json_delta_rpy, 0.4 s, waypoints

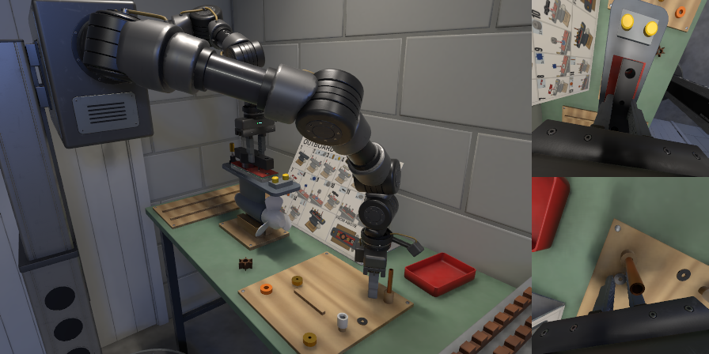R 511 -484 12, 0 0 -100, -77 -63 0, 21. L 450 -73 256, 0 0 -100, -100 -4 0, 26. Base. Camera -77 -959 560, 50 80 -34, 84 -54 -3

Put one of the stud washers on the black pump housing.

{"right": {"position": {"x": 0.1, "y": 0.0, "z": -0.3}, "rotation": {"roll": 0.0, "pitch": 0.0, "yaw": 0.1}, "grip": 0.11}, "left": {"position": {"x": 0.2, "y": -0.6, "z": -10.9}, "rotation": {"roll": 0.1, "pitch": 0.0, "yaw": 0.0}, "grip": 0.15}}
